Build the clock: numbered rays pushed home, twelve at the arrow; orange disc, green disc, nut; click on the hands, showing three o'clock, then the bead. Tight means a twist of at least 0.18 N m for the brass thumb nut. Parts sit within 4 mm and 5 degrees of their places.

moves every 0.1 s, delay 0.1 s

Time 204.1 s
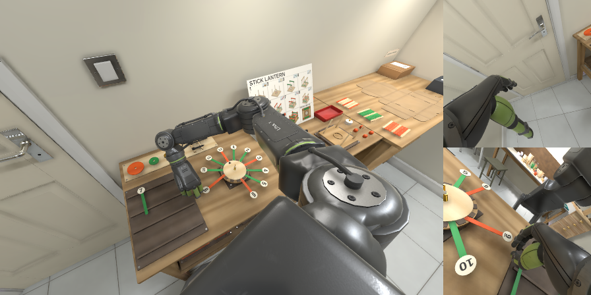C548 R476642326503600495559494419013t515534624i524562625m506562625r490540566l478539560e526570347 L361563206499600500566501425096t515512623i521394624m504394625r487393622l472396602e406568143 E459548

hold
hold
hold
R503499499
R505498497
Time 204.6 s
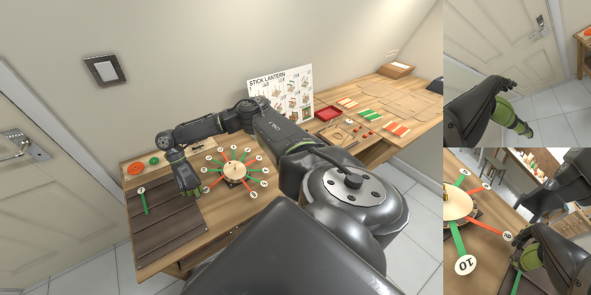C548 R476642325503600495559494419018t515531624i524563625m506563625r490540566l478539560e527570347 L361563206500600500566501425096t515512623i521394624m504394625r487393622l472396602e406568143 E459548

R507498496
R507498497500499500500
R506498500
R505499502
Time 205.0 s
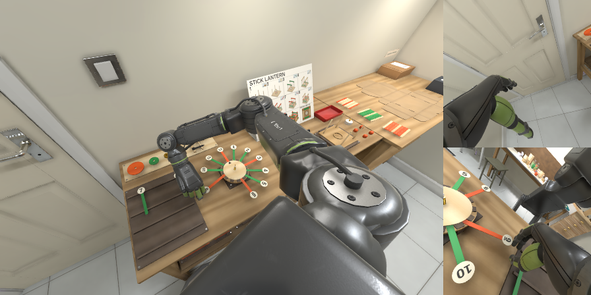C548 R479642325503600495559495420018t515531624i524563625m506563625r490540566l478539560e529570347 L360563206499600500566501425096t515512623i521394624m504394625r487393622l472396602e406568143 E459548

R504499503
R504499502
R503500503500501500500
R501500504500502500500i500501501
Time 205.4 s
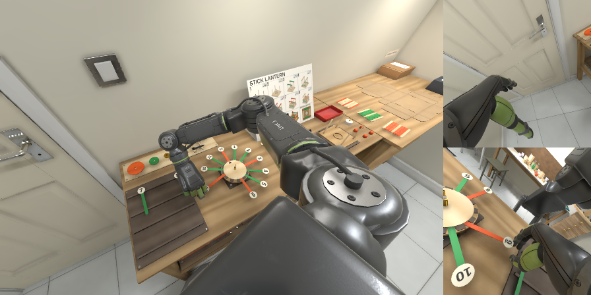C548 R480642326503600495559494419018t515531624i524563625m506563625r490540566l478539560e530570348 L361563206500600500566501425096t515512623i521394624m504394625r487393622l472396602e406568143 E459548

R498500506500503500500
R496500508500504500500
R495501510500505501500
R495501510500505501500i501499499
